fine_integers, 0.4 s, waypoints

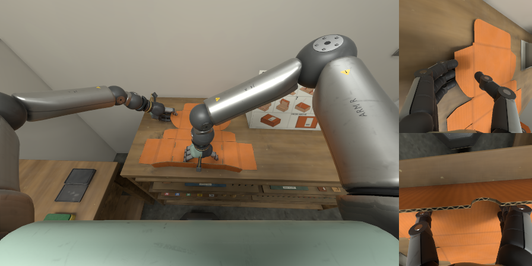R 418 -5 18, 13 2 -99, 5 100 2, 126, tips 0 -77 144, 23 75 146, 0 74 146, -23 74 146. L 680 164 38, 35 -57 -74, -17 -82 55, 37, tips 0 27 145, 23 -23 146, 0 -28 147, -23 -25 146. Base. Head 0 53. Camera 127 1 596, 60 0 -80, 0 -100 0
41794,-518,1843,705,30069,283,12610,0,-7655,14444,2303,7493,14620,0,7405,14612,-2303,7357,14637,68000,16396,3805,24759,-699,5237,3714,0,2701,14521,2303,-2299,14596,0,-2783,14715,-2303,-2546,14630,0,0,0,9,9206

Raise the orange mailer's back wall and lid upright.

41727,-522,587,616,29994,-206,11819,0,-6663,14842,2303,6386,15023,0,7414,14605,-2303,7360,14675,68777,16530,3457,23945,2942,4745,3311,0,2695,14529,2303,-2442,14638,0,-2426,14627,-2303,-2557,14624,-1,-5,2,7,9206
